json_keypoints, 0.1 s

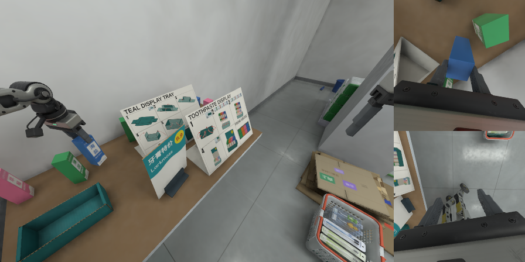R 331 -388 1168, 0 0 -100, -50 -86 0, 75. L 508 460 993, 14 -3 -99, 21 98 0, 46. Base. Head 0 40. Camera 125 0 1356, 77 0 -64, 0 -100 0
{"right": {"points": [331.3, -387.6, 1287.6, 355.3, -346.5, 1167.6, 307.3, -428.7, 1167.6]}, "left": {"points": [490.9, 462.7, 1111.4, 514.7, 491.9, 992.8, 501.0, 427.4, 992.5]}, "base": [0.0, 0.0, 0.000], "head": [0.000, 0.699]}

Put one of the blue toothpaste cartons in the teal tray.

{"right": {"points": [330.8, -387.5, 1287.8, 354.9, -346.5, 1167.8, 306.9, -428.6, 1167.8]}, "left": {"points": [450.2, 446.1, 1134.1, 476.7, 469.6, 1015.5, 456.5, 412.1, 1015.2]}}
